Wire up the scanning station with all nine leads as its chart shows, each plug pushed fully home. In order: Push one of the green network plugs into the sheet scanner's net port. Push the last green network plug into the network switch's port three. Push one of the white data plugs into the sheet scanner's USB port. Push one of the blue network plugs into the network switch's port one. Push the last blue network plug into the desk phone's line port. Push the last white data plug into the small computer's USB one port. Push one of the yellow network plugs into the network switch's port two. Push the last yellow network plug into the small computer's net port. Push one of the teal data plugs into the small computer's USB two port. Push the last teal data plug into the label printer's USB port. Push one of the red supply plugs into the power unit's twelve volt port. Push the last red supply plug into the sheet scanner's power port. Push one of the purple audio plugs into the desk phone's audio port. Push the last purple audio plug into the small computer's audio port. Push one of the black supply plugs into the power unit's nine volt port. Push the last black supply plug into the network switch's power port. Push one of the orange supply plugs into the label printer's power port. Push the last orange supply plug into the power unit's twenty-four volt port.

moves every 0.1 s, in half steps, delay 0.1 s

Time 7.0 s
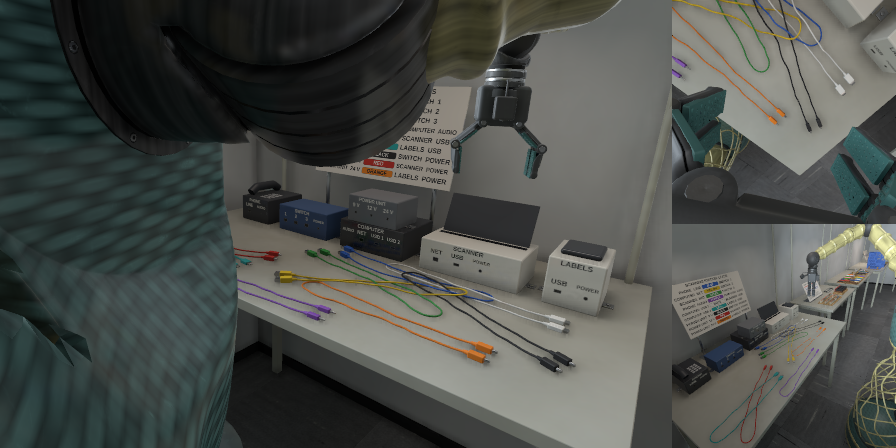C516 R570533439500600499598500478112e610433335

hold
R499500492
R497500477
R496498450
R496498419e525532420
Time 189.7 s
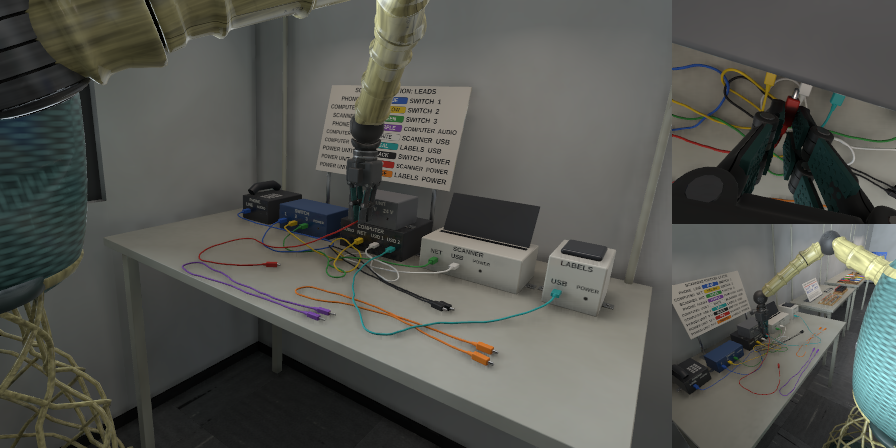C516 R520576527500600500579500439011e523451429

R501498506
R504498508
R505498509
R507500511
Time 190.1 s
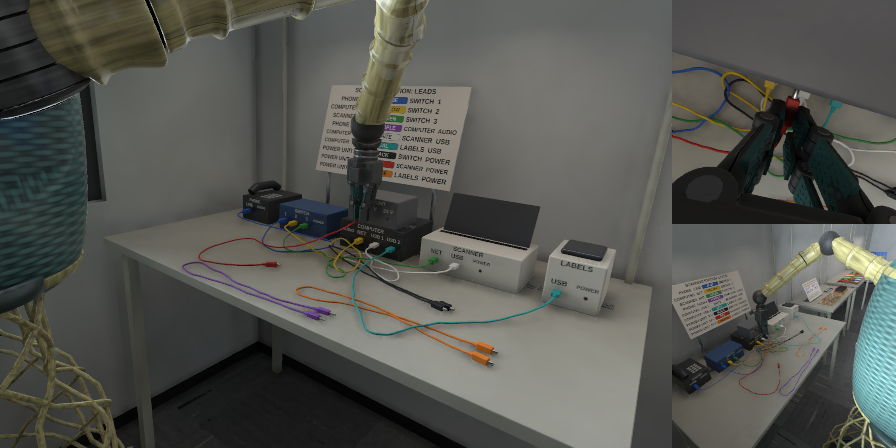C516 R521576529500600500579500439011e522451429

R507500511
R507500511501500498500
R508498512
R510498513
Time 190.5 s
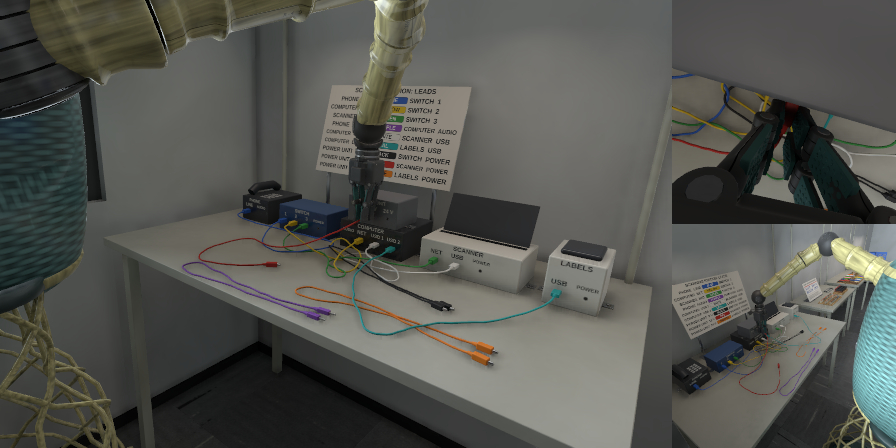C516 R522576530500600500579500439011e522452431

R512498514
hold
hold
R503500502
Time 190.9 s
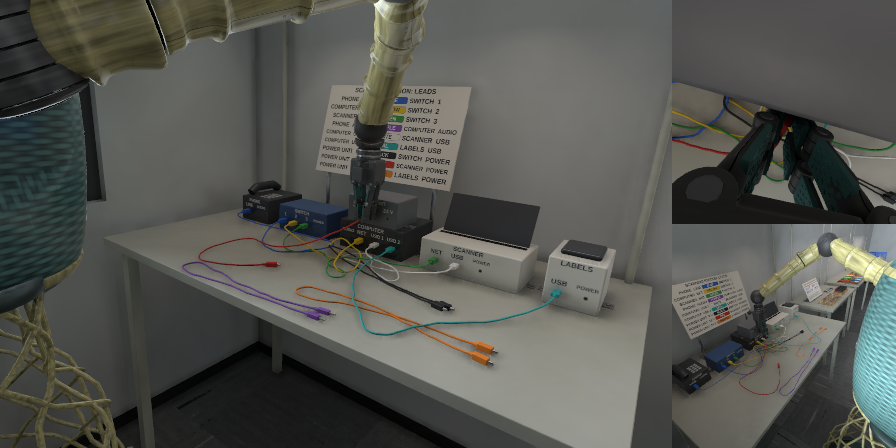C516 R523576532500600499579500439011e522453432

R500500500
hold
R500498500
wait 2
R500498500500500500525
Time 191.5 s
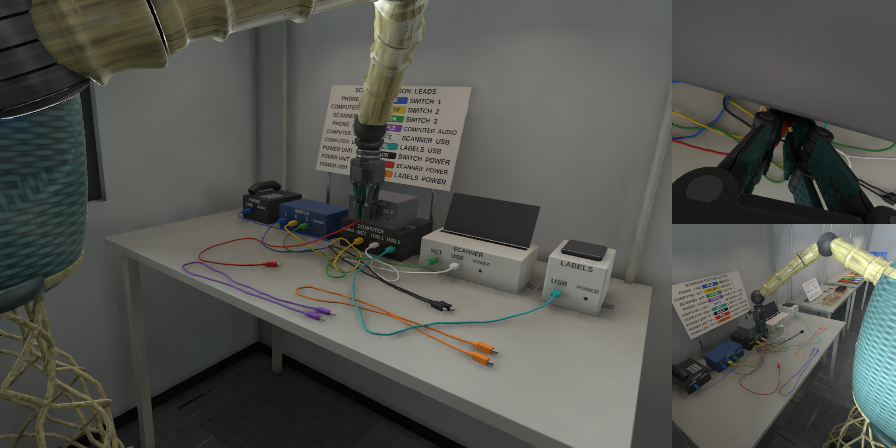C516 R523576532500600500579500439011e522452432

Re505506494
hold
hold
hold
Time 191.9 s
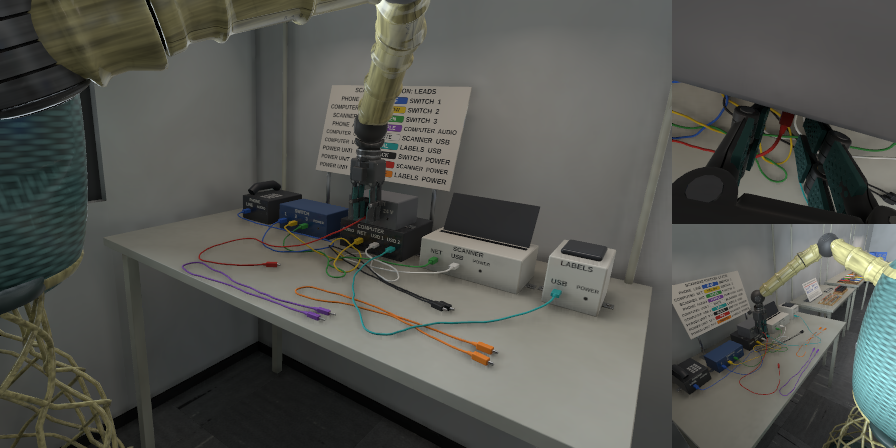C516 R523576531500600500579500439036e522453431

hold
R498494499
R498482499
R493468492500502500500
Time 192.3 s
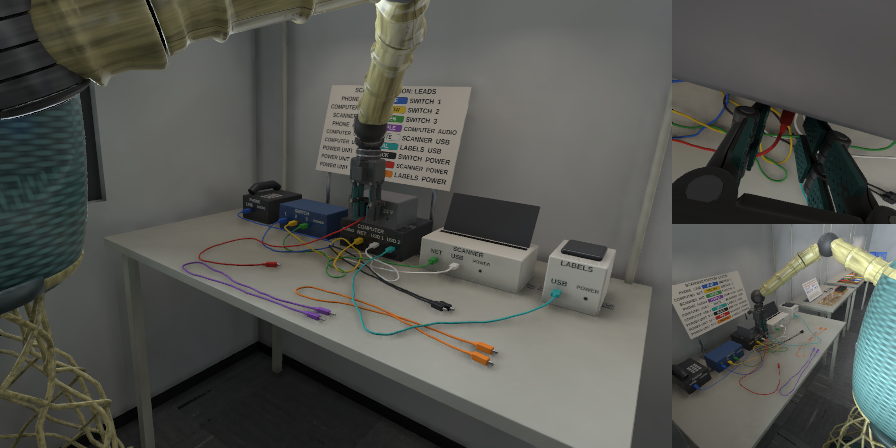C516 R523575531500600500579500439036e522453431

R479458481
R456466468500512500500
R430490460500526500500e488456486
R410514456500536500500e482460501
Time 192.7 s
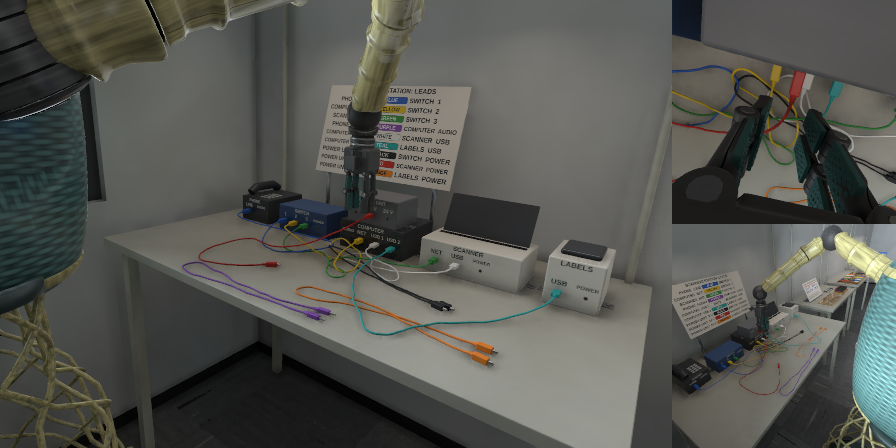C516 R517568526501600500575500434036e521445427

R401528457499542502500e472460516
R396532458499544502500e462460529
R396530458499544502500e457460535
R397530456499544502500e451460543
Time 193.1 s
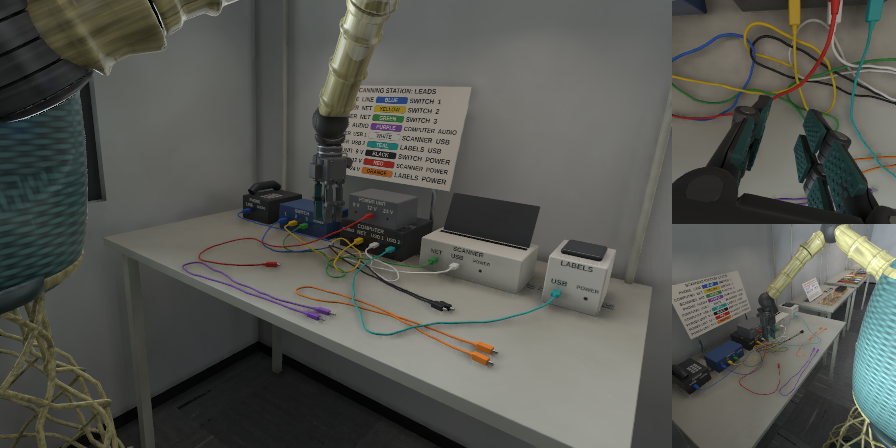C516 R495574517501600500551500414036e515436430

R401530457499544502500e446462549
R406532461499542502500e443468552
R418526465499536502500e442472551
R433522472499528502500e447478545
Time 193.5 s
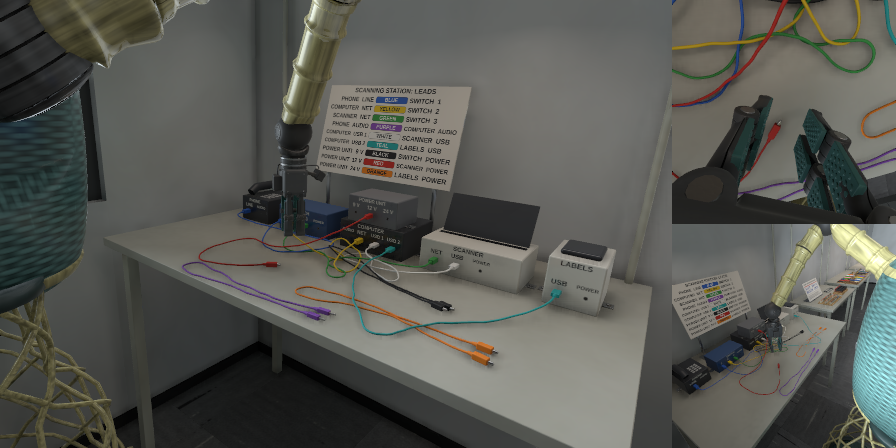C516 R474581508501600500521500402036e503427441

R448516479500524500500e456484536
R461512485502518501500e466488527
R474508487500510503500
R487504494499506502500
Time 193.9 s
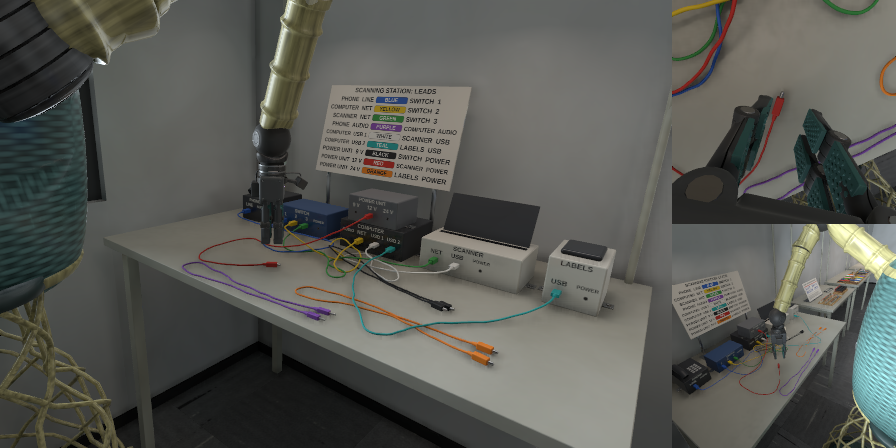C516 R464584504500600500506500400036e492423449

hold
hold
hold
R496510502500500500494
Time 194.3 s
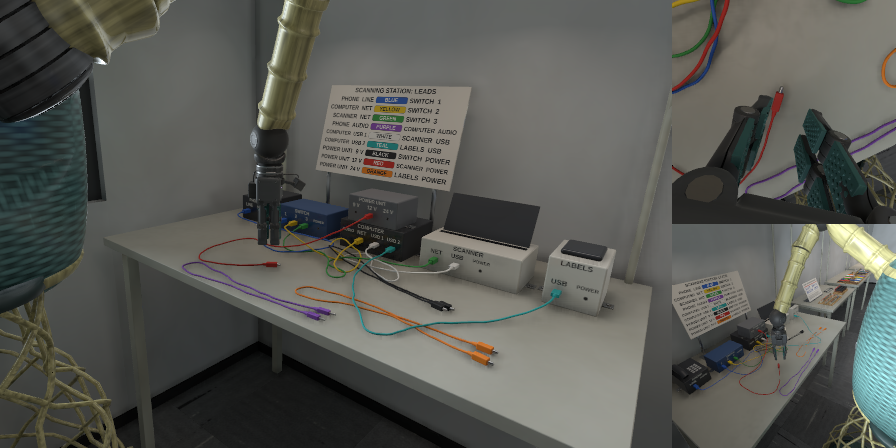C516 R463584504500600500504500400036e491423450

R491524505
R484542510
R482550513e478532547
R485548509e482532542
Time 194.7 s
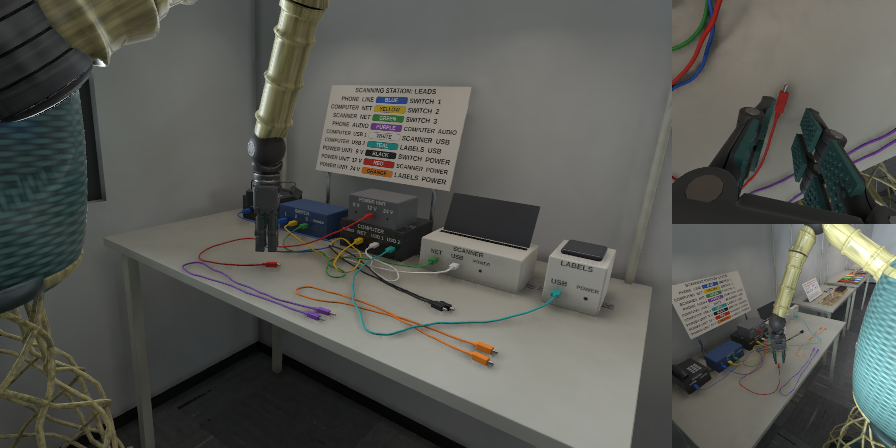C516 R461591505500600500504500400030e488426455

R492540504e485526532
R497534500e487522526
R500530500e491520521
R500524500e491514518
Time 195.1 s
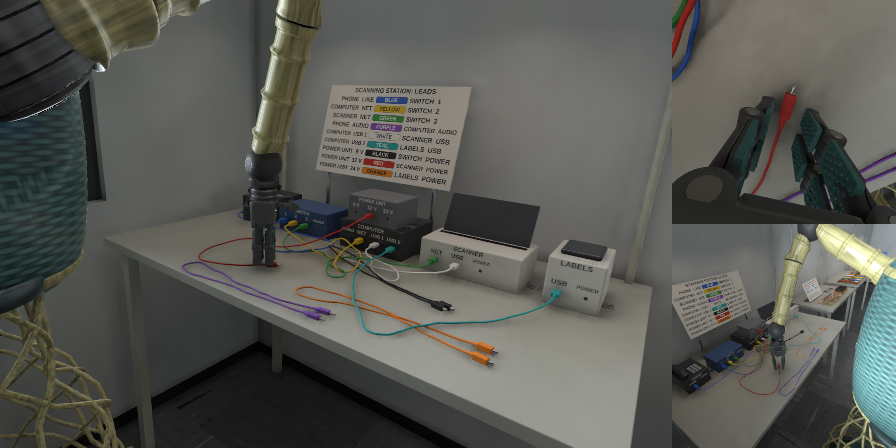C516 R459600506500600500504500400030e485432463

R500518500e492510514
R498510499e495506506
hold
hold
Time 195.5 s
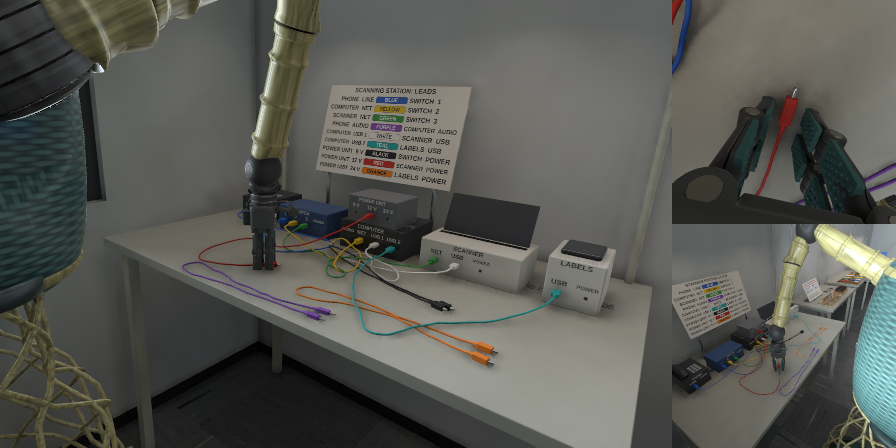C516 R460602506500600500504500400030e484434465

hold
R500506500502500501490
R500506500502500501490
R500506500500500500470
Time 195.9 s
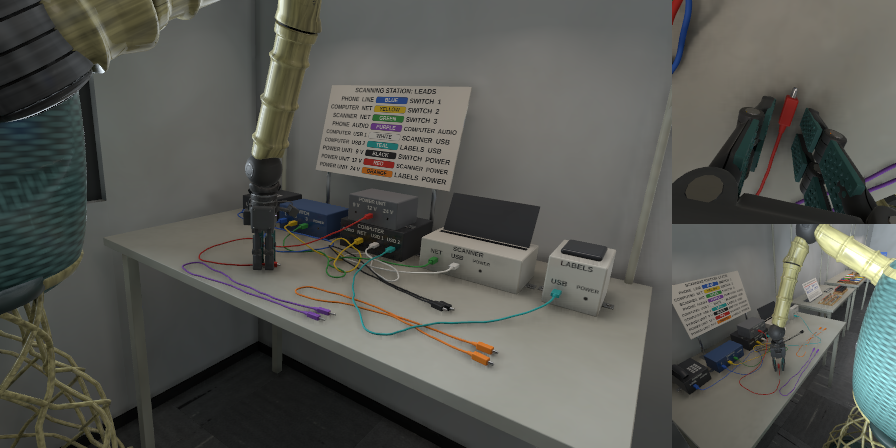C516 R460602506500600499504499400025e485435465

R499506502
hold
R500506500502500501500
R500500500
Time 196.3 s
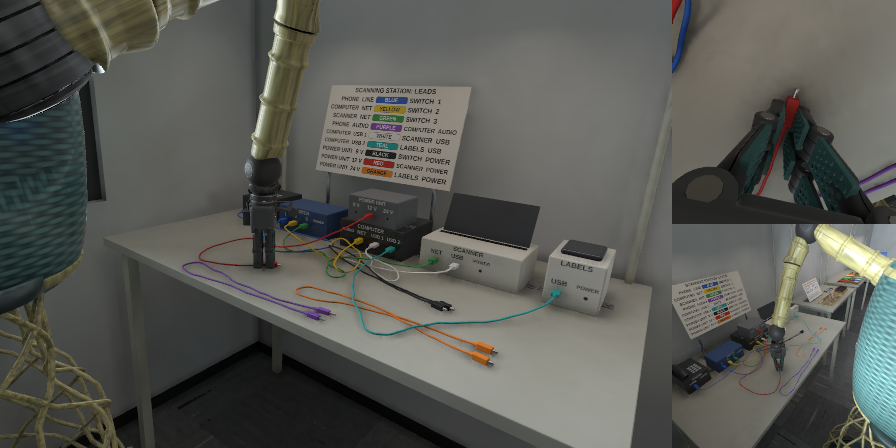C516 R460602506501600500504500400011e484434465

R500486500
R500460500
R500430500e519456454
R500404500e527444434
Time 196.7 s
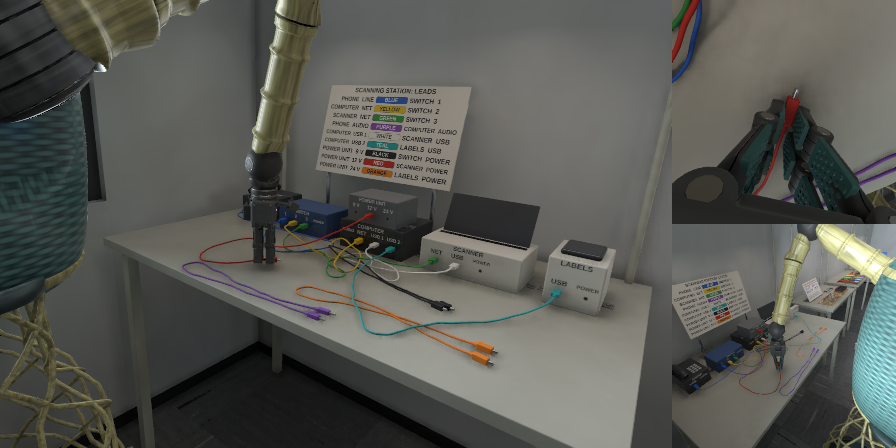C516 R460597506500600500504500400011e485431463

R501390498e529438421
R523396493500494500500e542448408
R561416484500486500500e564472397
R591446475499482502500e579496397
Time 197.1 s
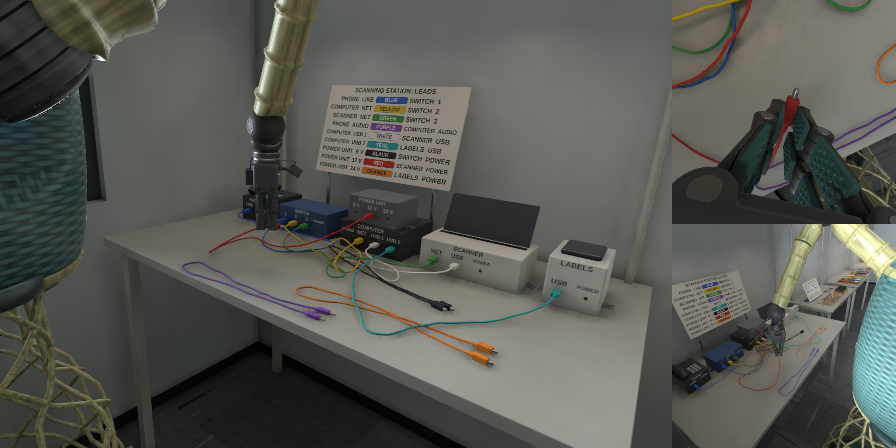C516 R463575505501600501507501400011e490419447

R610474470497478500500e580516405
R616494470498476499500e574526413
R616500470500476497500e567530415
R617498468500476497500e560532418
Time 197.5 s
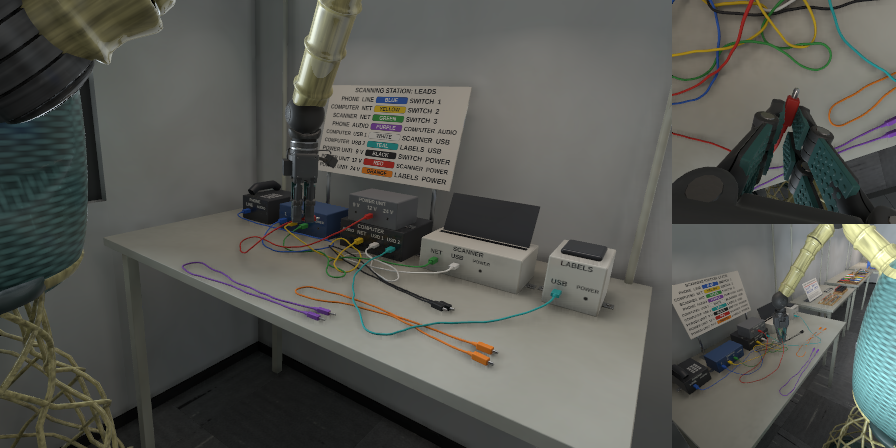C516 R486569499500600500523500403011e507421425

R616500467498476499500e555532421
R617500468500474500500e551534423
R616500470501474498500e544534425
R616500470500476497500e539536429
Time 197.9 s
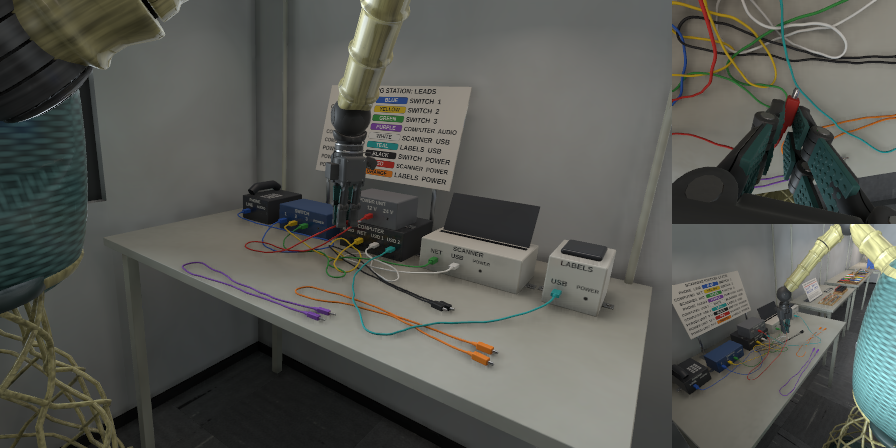C516 R511569492499600500541501409011e520428407

R615500468500476497500e534538435
R615500468500476497500e530538440
R615500468500476497500e528538446
R616498470498476499500e524538450
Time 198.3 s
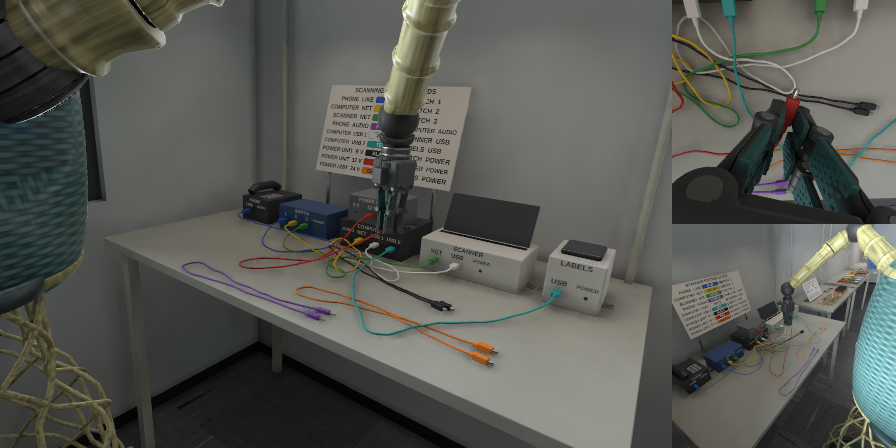C516 R536570485500600500557500418011e528437392

R616498470498476499500e522538456
R613502470500476497500e520540462
R608506473501476498500
R599516479501480498500
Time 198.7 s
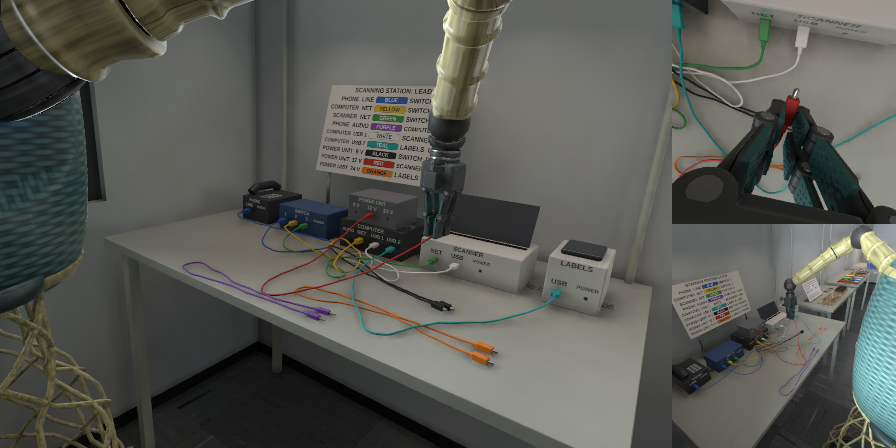C516 R561570478500600500571500430011e533446382

R587528487500484497500
R565542495500488497500
R539552505501492498500e513544523
R520558513e510542526
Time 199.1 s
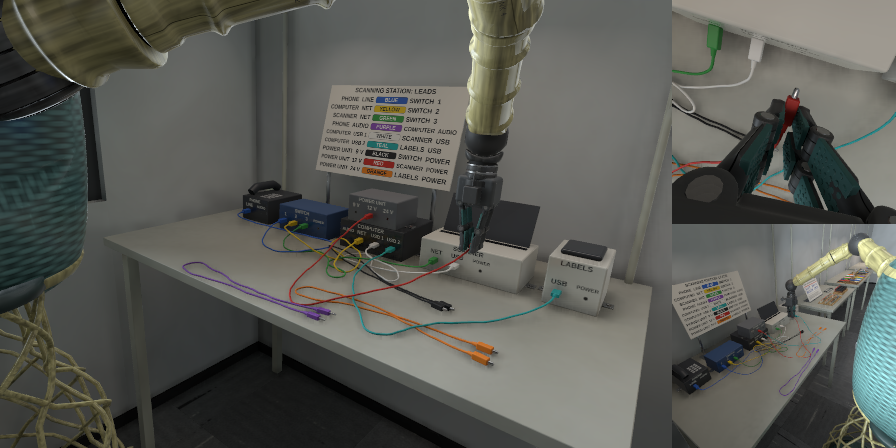C516 R578577475499600500579500438011e537454382

R512560517e508538532
R508556516e508538532
R506554515
R504544511
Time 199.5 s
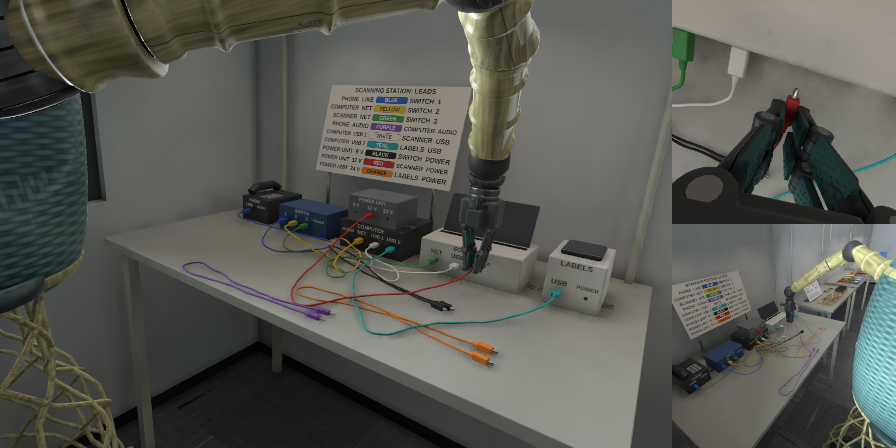C516 R581590478500600500579500439011e538463388

R504528508
R501512506
hold
hold
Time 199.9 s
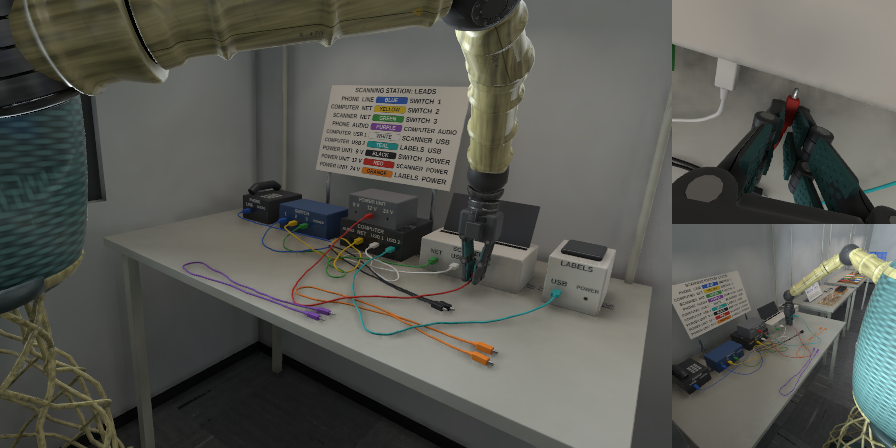C516 R582596480500600501579500439011e539468392

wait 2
R500500503
R501500506
R504500508
R505498509
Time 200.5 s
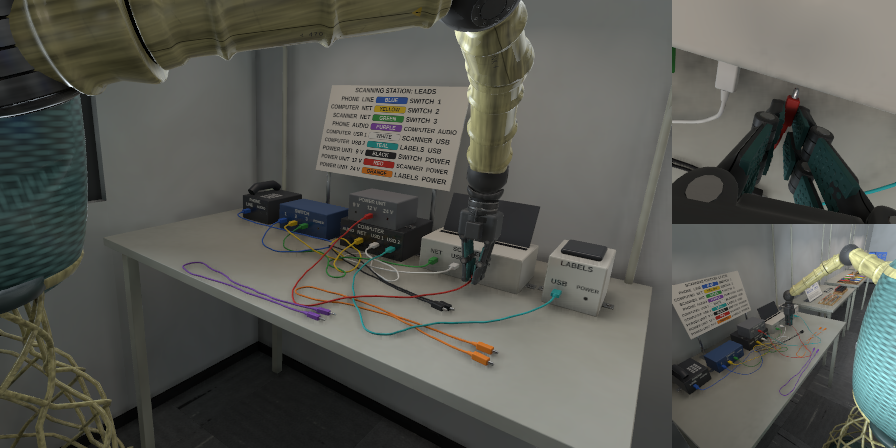C516 R582596480500600501579500439011e539468392

R507498511
R506498512
R507500511
R508500512
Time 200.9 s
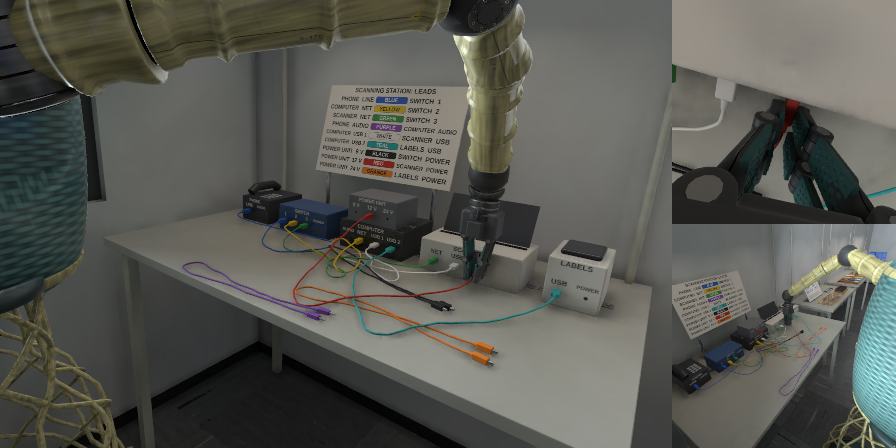C516 R584596482500600500579500439011e539469395

R510500513
R512500514
R512500514
R508500509
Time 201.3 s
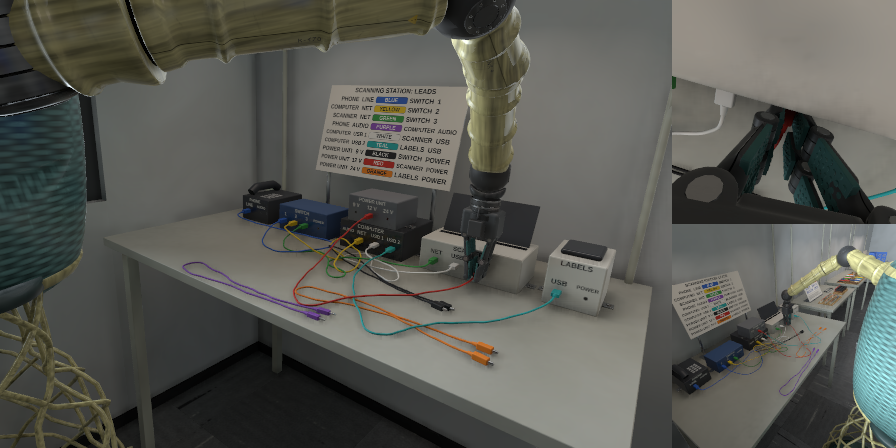C516 R585596483499600500579500439011e539470396

R505500504
R502500501
R500500500
hold
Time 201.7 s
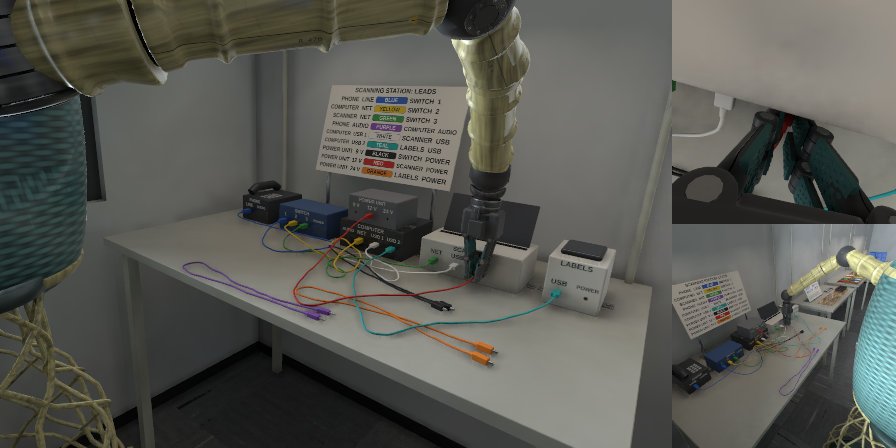C516 R585596483500600500579500439011e539469396

hold
R500500503500500500525
hold
hold
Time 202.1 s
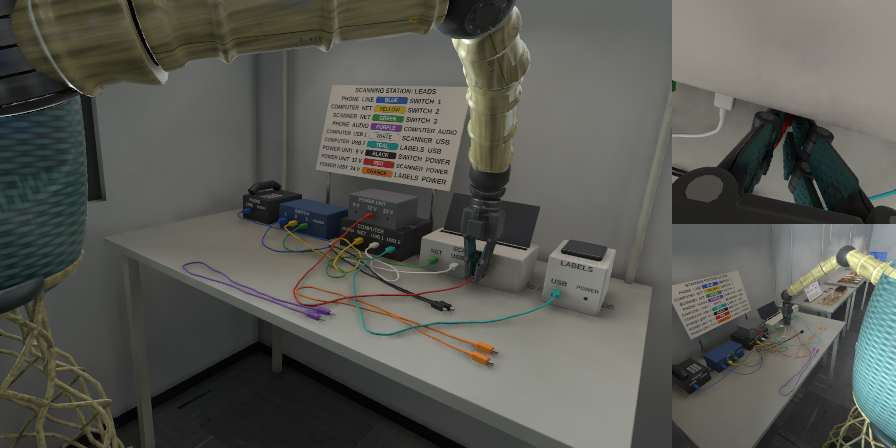C516 R585596484500600500579500439015e539469397

hold
hold
R498498499
R498492499e502500491
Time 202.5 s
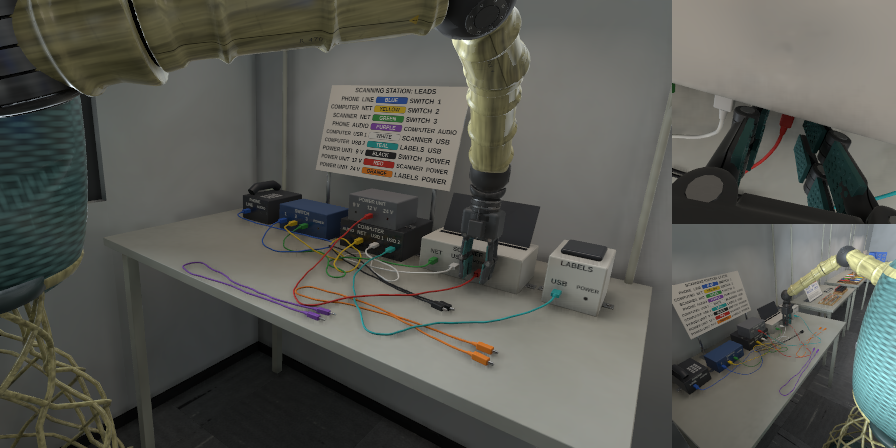C516 R585596484500600500579500439036e539470397

R498480499e500492487
R490464487e497472475
R472448468e496454453
R449442452500510500500e494442434
